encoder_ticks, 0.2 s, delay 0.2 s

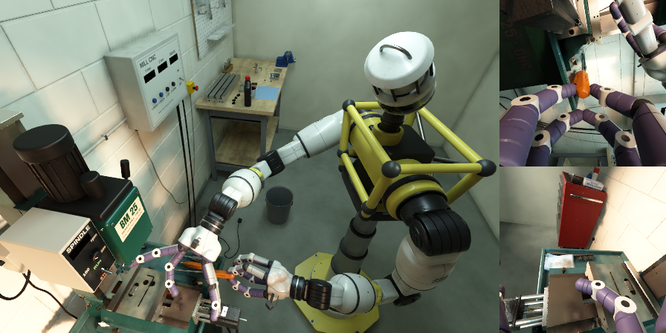R joints 64 -11 -60 68 -140 46 -96, 854 425 185, 50 74 -45, 87 -41 28, 202, tips 29 -158 208, 29 164 206, -29 -3 223, -29 -164 206. L joints -15 -7 10 135 -137 50 -53, 650 276 56, 92 -36 -14, 5 -23 97, 20, tips 30 23 234, 29 -23 234, -29 -9 233, -29 9 233. Torso joints 592. Camera 595 816 1065, -1 -76 -64, -100 2 0
2778,1921,1363,2821,452,2573,957,202,29,-158,208,29,164,206,-29,-3,223,-29,-164,206,1874,1965,2161,3589,491,2616,1451,20,30,23,234,29,-23,234,-29,-9,233,-29,9,233,592

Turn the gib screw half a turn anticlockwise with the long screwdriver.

2778,1921,1362,2822,451,2573,958,202,29,-158,208,29,164,207,-29,-4,223,-29,-164,207,1806,2015,2140,3639,457,2548,1335,5,29,-7,219,29,22,211,-29,32,209,-29,-32,208,593
